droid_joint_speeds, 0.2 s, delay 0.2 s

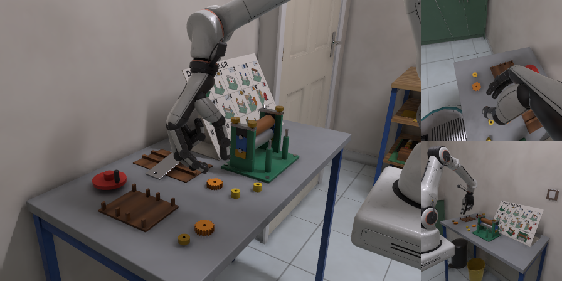R joints -21 17 101 0 69 -47, 491 254 139, -48 -14 -86, 60 66 -45, 34, tips 22 39 177, 33 94 178, 9 94 178, -14 58 94, -30 55 85. Torso joints 483. Base. Camera 51 881 496, 54 -76 -38, -81 -58 1

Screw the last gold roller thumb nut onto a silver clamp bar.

[-0.09, 0.09, -0.01, 0.30, -0.09, -0.73, 0.75, 0.000, 0.000, 0.000, 0.000, 0.000, 0.000, 0.000, 0.000, 0.000, 0.000, 0.000, 0.000, 0.000, 0.000, 0.000, 0.000, 0.000, 0.000, 0.00]
